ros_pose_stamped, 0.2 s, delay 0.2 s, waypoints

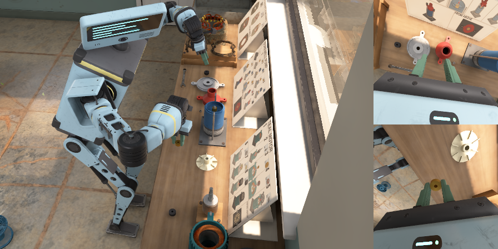R 382 -216 147, 0 1 -100, 98 -22 -1, 26. L 449 297 232, 34 4 -94, 11 -99 0, 43. Base. Camera 581 -1389 1360, -10 72 -68, 99 13 0
right_pose: {position: {x: 0.3823, y: -0.2165, z: 0.1465}, orientation: {x: -0.781, y: -0.625, z: -0.001, w: 0.005}}
right_gripper: {position: 0.0264}
left_pose: {position: {x: 0.4494, y: 0.2975, z: 0.2322}, orientation: {x: -0.983, y: -0.054, z: -0.174, w: 0.012}}
left_gripper: {position: 0.0431}
base: {forward: 0.0000, left: 0.0000, turn_left: 0.000}

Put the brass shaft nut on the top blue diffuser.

right_pose: {position: {x: 0.3980, y: -0.1717, z: 0.1745}, orientation: {x: -0.708, y: -0.706, z: -0.005, w: 0.005}}
right_gripper: {position: 0.0000}
left_pose: {position: {x: 0.4495, y: 0.2975, z: 0.2323}, orientation: {x: -0.983, y: -0.054, z: -0.174, w: 0.012}}
base: {forward: 0.0002, left: 0.0000, turn_left: -0.001}
